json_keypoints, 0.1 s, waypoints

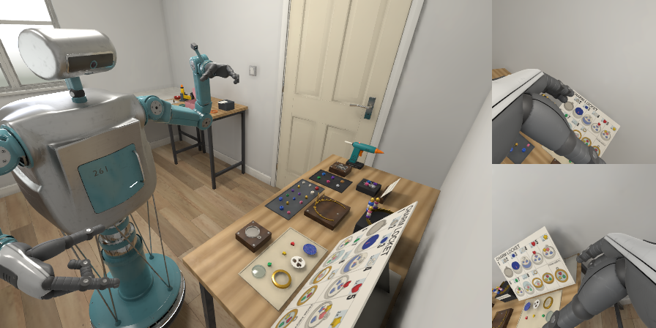R 510 -251 295, 35 89 -29, 88 -42 -23, 72, tips 15 -12 123, 15 105 124, 6 44 74. L 354 347 497, 45 -86 -24, -89 -46 -2, 96, tips 15 12 123, 21 -106 124, 4 -106 125. Base. Camera 862 -370 636, -42 76 -49, 87 48 0
{"right": {"points": [468.3, -357.6, 330.2, 470.0, -231.5, 305.9, 550.7, -270.0, 285.1], "thumb": [15.2, -12.3, 123.0], "index": [15.3, 105.4, 123.7], "middle": [6.3, 43.7, 74.2]}, "left": {"points": [299.2, 450.2, 525.9, 302.2, 320.3, 496.3, 405.0, 373.9, 498.5], "thumb": [15.1, 11.9, 123.1], "index": [21.2, -105.6, 124.3], "middle": [4.1, -106.1, 125.3]}, "base": [0.0, 0.0, 0.000]}

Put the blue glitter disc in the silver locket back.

{"right": {"points": [444.1, -371.0, 271.1, 450.0, -246.6, 239.4, 530.1, -288.7, 222.5], "thumb": [15.0, -12.0, 123.1], "index": [15.6, 105.6, 124.2], "middle": [6.4, 43.4, 75.3]}, "left": {"points": [298.8, 450.0, 526.1, 302.0, 320.1, 496.5, 404.8, 373.9, 499.0]}}
